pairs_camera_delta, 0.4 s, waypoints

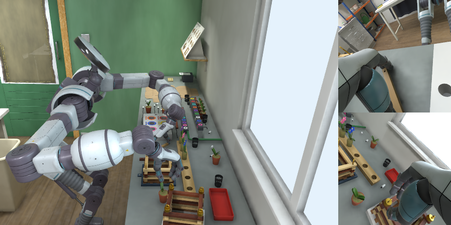R -9 271 1211, -3 90 42, 88 -18 43, 30, tips 21 33 153, 34 83 154, 9 83 154. L -65 220 1812, -5 91 41, 74 -24 63, 119, tips 23 26 144, 29 -134 151, 6 -150 146. Base. Camera 976, 3 -91 -42

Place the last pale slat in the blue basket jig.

R: position x=+0 y=+1 z=+0 thumb thumb_x=-1 thumb_y=+1 thumb_z=+0 index index_x=+0 index_y=+0 index_z=+0 middle middle_x=+0 middle_y=-1 middle_z=+0 | L: position x=+0 y=+3 z=+2 rotation rx=+0.8 ry=+0.4 rz=-0.8 thumb thumb_x=+1 thumb_y=+11 thumb_z=-6 index index_x=+1 index_y=-11 index_z=-10 middle middle_x=+0 middle_y=+0 middle_z=-6 | base forward=+0 left=+0 turn_left=+0.0
